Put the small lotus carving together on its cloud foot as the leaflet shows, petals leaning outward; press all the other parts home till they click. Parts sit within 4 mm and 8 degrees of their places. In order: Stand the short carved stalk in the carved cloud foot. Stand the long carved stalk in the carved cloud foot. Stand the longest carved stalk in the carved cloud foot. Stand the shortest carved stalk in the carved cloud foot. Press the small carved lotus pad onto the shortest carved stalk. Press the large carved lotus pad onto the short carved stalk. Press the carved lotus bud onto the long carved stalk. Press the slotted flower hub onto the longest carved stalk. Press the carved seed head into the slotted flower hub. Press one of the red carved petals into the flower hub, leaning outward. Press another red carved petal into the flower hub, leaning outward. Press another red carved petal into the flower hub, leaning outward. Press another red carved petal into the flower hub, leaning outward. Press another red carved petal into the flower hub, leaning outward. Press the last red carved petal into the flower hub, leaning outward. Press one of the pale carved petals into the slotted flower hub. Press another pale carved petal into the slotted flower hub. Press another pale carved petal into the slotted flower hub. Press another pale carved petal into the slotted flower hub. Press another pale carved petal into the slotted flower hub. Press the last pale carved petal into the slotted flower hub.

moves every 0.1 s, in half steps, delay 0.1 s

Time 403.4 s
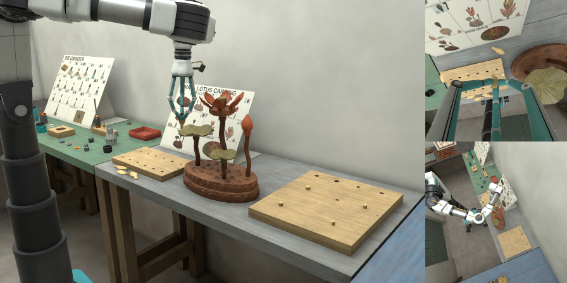C518 R471586584492600496502496400001t500487698i504501700m496501700e483506498

R575364439480542508500
R575362439479540506500
R576366438477542505500e506432489
R578372437474542505500e505414493
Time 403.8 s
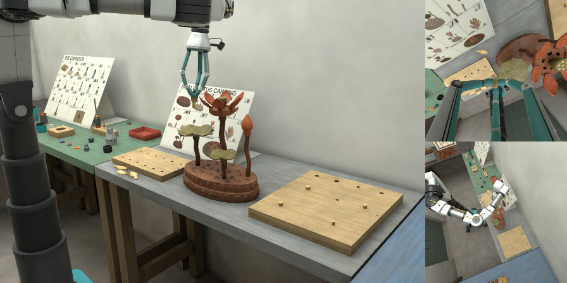C518 R484564574485598488478485403001t500487698i504501700m496501700e485496494

R586392431472546504500
R594416425470550503500e497404506
R597458422469550502500e494422508
R592494429470546500500e494442520
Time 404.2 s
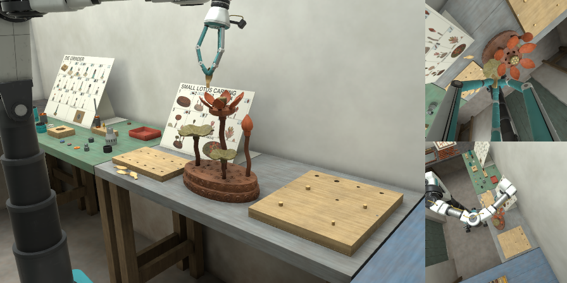C518 R498546562477595479456470415001t500487698i504501700m496501700e486483493

R569526445477536499500e496478520
R544546465485522498500e498504515
R521554481
R506554492
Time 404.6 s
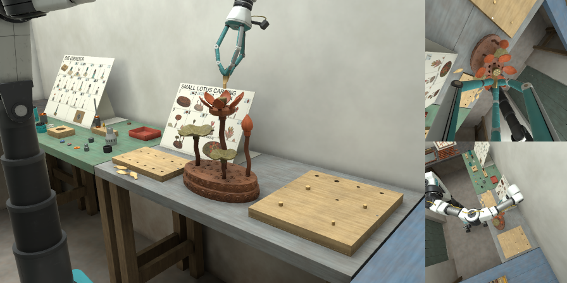C518 R510548552471591471439459432001t500487698i504501700m496501700e485476495

R499546499
R496534501
R496518501500500497500
hold
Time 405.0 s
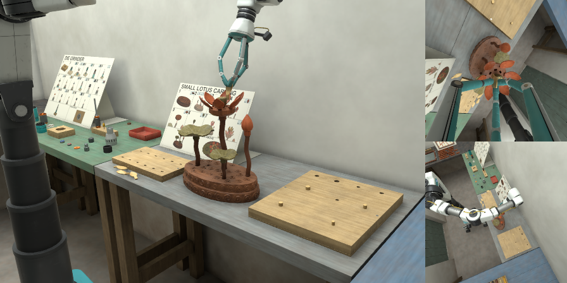C518 R511556551471591470438459433001t500487698i504501700m496501700e485479496

hold
hold
hold
hold
hold
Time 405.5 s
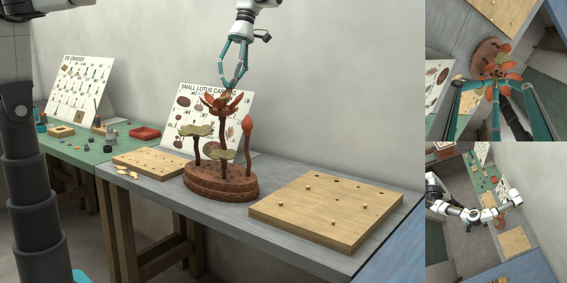C518 R511557551472591470437459433001t500487698i504501700m496501700e485479496

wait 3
R497500500
R497504503501502501500
R497508503
R497512506
R496512504
R494510503
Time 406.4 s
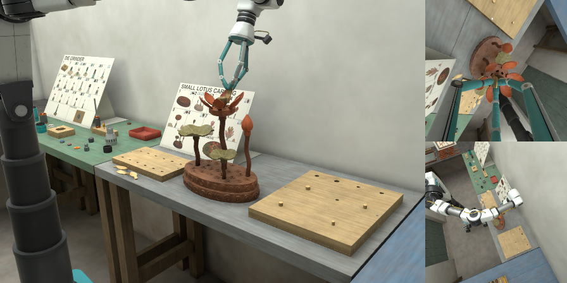C518 R511558551471591471437459434001t500487698i504501700m496501700e485480496

R492508500
R490508498
R492508497
R493510498
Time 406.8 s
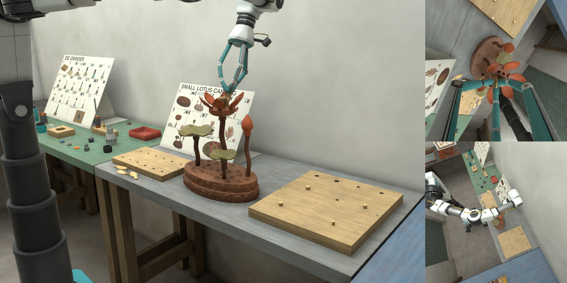C518 R511560551471591471437459434001t500487698i504501700m496501700e485481496

R494512497
R496514498
R496512498
hold
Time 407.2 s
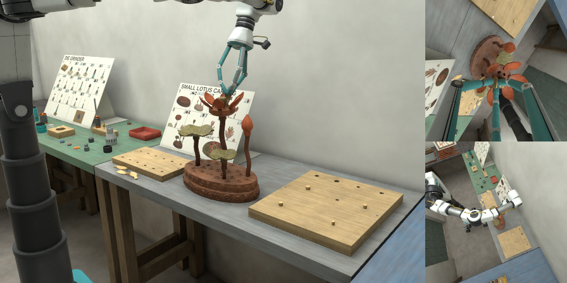C518 R510562551471591471437459434001t500487698i504501700m496501700e485482496

hold
hold
Rt500510497i483491492m516491492
R497496500t500504499i493496497m507496497
Rt500499500i501500500m499500500
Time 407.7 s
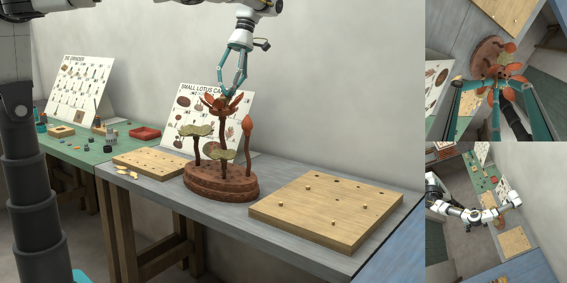C518 R510563551471591471437459434001t500487698i504501700m496501700e485482496

R497494500t500499500i501501500m499501500
R497494500t500499500i501501500m499501500
R497492503t500498500i501501500m499501500
R497484503t500496500i504502500m496502500
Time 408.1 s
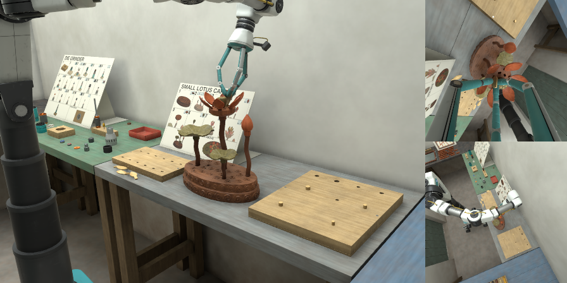C518 R511563551471591471437459434006t500485699i506503700m494503700e485482496

R498474504t500492500i510506499m490506499
R501464504t500494500
R501458504t500498501
R503460506t500502501
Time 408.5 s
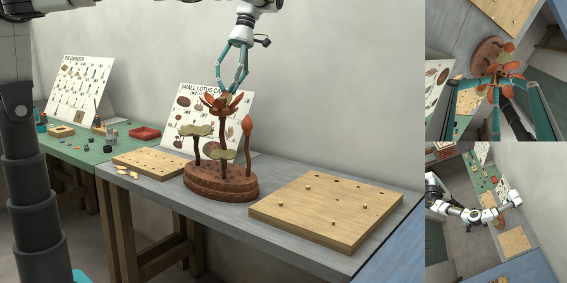C518 R511560551471591471437459434023t500478699i514508699m486508699e485481496

R503464506t500504500
R500472503t500504500
R497480503t500502500
hold
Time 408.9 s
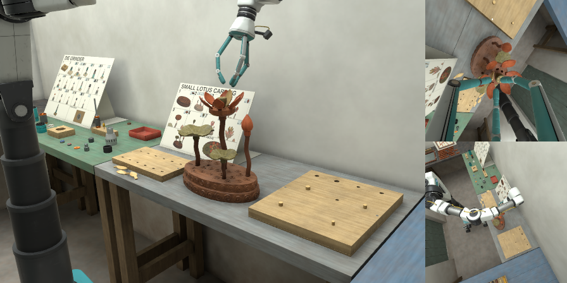C518 R512554552471591471437459434024t500482699i516509699m484509699e485478497

hold
hold
R497498500
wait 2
R496490501t500502499i497499499m503499499
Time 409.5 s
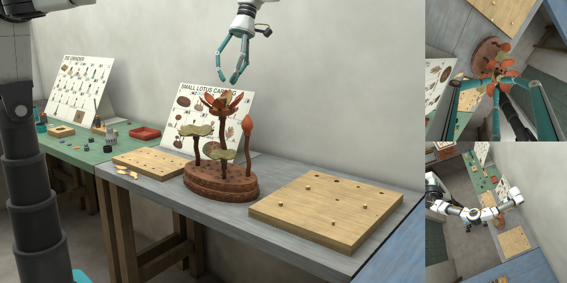C518 R512553552471591471437459434024t500482699i516509699m484509699e485478498

R493482504500498500500t500507498i492496497m508495497
R484476518504490499500t500501500i498499500m502499500
R472480537510482499500t500504499i495497499m505497499
R456496565519468497500t500496501i504502502m495503502
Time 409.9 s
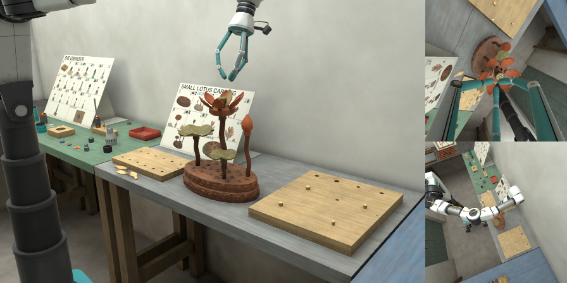C518 R511550554472592472439460432014t500485698i512507698m489506698e485477498

R443518585524456497500
R435546598526450495500
R435572598524450494500
R441596587521456494500
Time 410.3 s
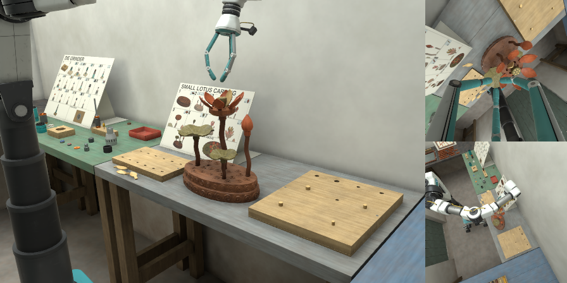C518 R503554568480595477457471415021t500483699i515508699m485508699e485478501

R450618573519462494500
R456630562516466494500e496552534
R461636555514470495500
R462638554512472495500
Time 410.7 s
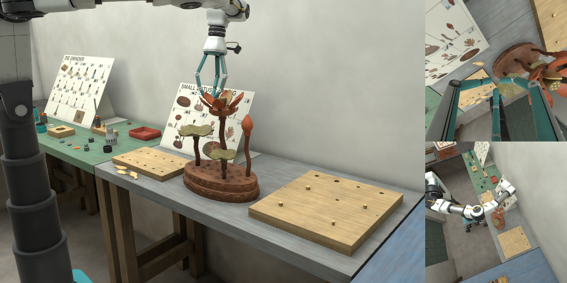C518 R496574580488598483476480405022t500482699i515508699m485509699e484485507

R463642551512472495500
R461640552510472493500
R464640552512472492500
R464640552512472492500
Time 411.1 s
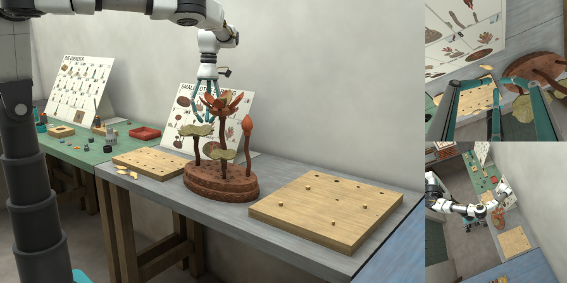C518 R491597589492599487491486401022t500482699i515508699m485509699e482495514

R462638551512472492500
R467630547509474492500
R471616540507478493500
R478590529506484495500
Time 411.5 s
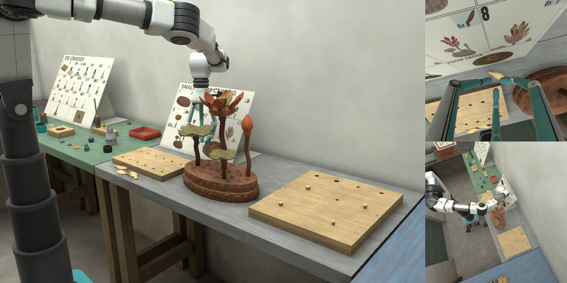C518 R486619598498600491506491401022t500482699i515508699m485509699e477508523

R484562518504490496500
R490532509
hold
hold
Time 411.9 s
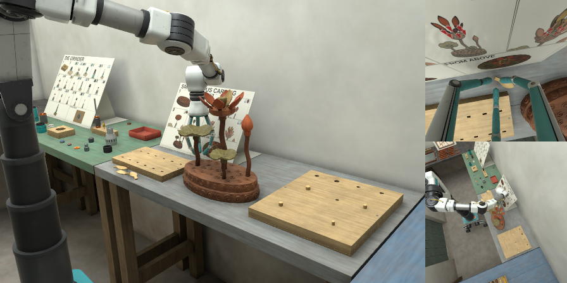C518 R484630601500600493511493401022t500482699i515508699m485509699e473515528

hold
hold
R499506499
R499516499501498499500
R499524499
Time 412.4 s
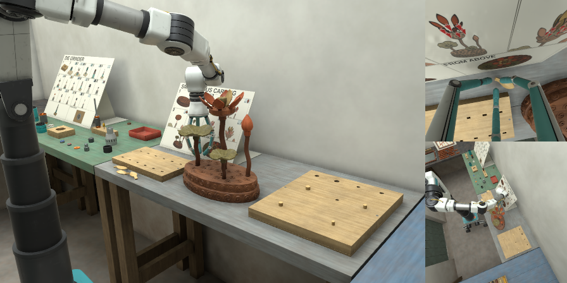C518 R484631601500600493511493401022t500482699i515508699m485509699e472515528

R499526499
R499526499499500499500
R499522499
R497516500
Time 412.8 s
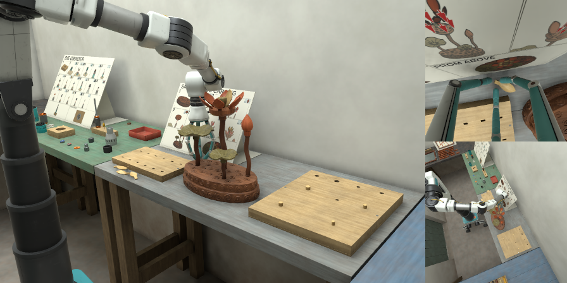C518 R484635601501600493512493401022t500482699i515508699m485509699e471518528

R497512500
hold
hold
hold
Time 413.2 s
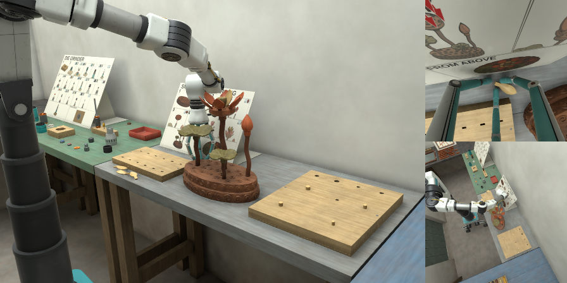C518 R484637601501600493512493401022t500482699i515508699m485509699e470520530

hold
Ri496498501m504498501
hold
Ri496498501m504498501
Ri494497499m505497499
Ri494497499m506497499
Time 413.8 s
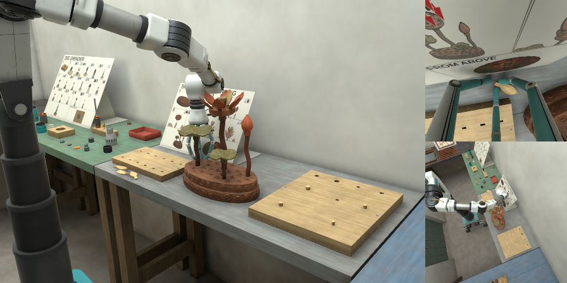C518 R484637601501600493512493401016t500482699i511506701m489507701e470520530

Ri494496499m506497499
Ri493497498m507497498
Ri491497497m509498497
Ri489499497m510498497
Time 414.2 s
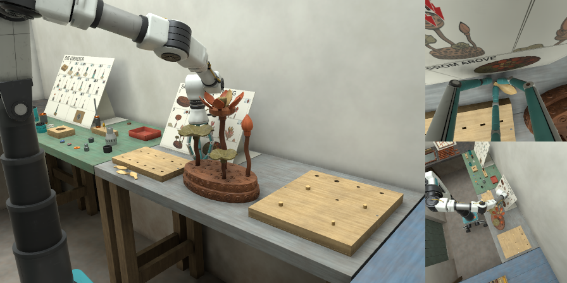C518 R484637601501600493512493401012t500482699i509503701m490504701e470520530

Ri488500497m511500497
Ri488501497m512501497
hold
hold
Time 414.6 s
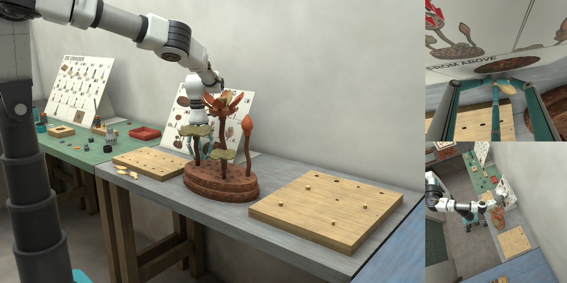C518 R484637601501600493512493401012t500482699i508504701m490505701e470520530

R499490499
R499482499
R499472499
R497466500
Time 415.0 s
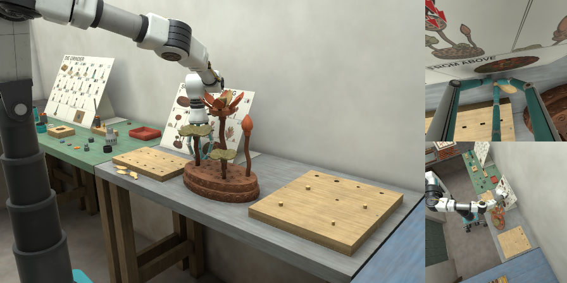C518 R484636601501600493512493401011t500482699i506505700m493506700e470519529

R497462500
R496464501
R497474500
hold
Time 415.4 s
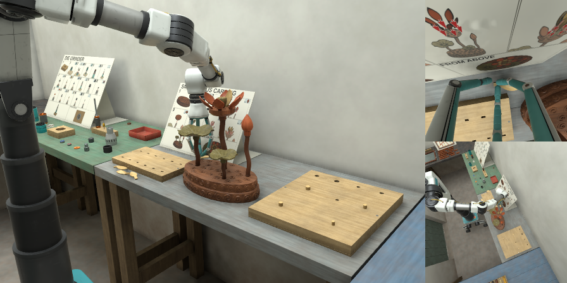C518 R484631601501600493512493401010t500482699i506503700m493509701e472516528

hold
R497496500
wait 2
R487494501499498501500
R473492506499494501500
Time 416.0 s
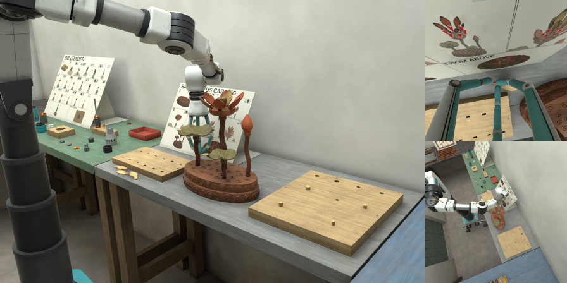C518 R484629601501600493512493401010t500482699i506503700m493509701e473515527

R446488515496488504500
R420486522491482505500
R391488529488476508500
R373492536487472512500
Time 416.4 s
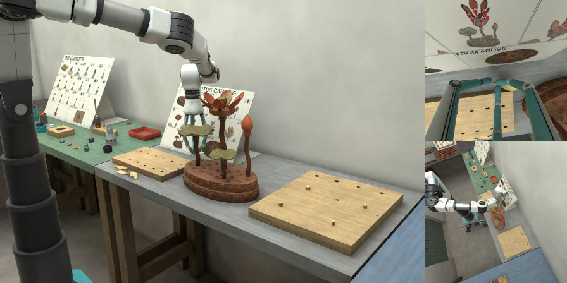C518 R478628602500600491517491402010t500482699i506503700m493509701e472514530

R364498538487472512500
R367502536487472512500e452514569
R387508531488476511500
R414512522493482510500
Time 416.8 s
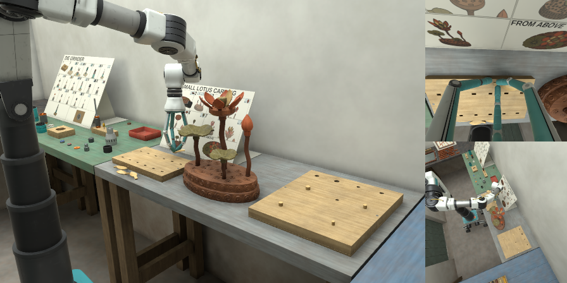C518 R454627608495598483535485408010t500482699i506503700m493509701e464516543

R447516513495490507500
R471514507498494504500
R489510502
hold
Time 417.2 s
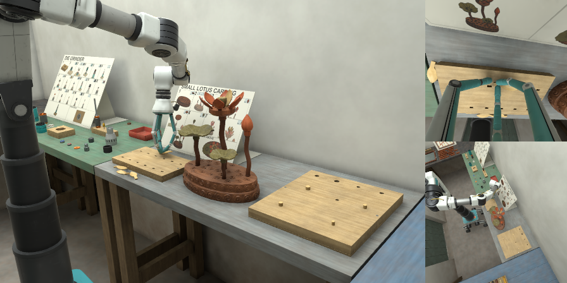C518 R446629611492598479541484410010t500482699i506503700m493509701e460518546

hold
hold
hold
R497496500i495500499m505498499
Ri500500501m500500501
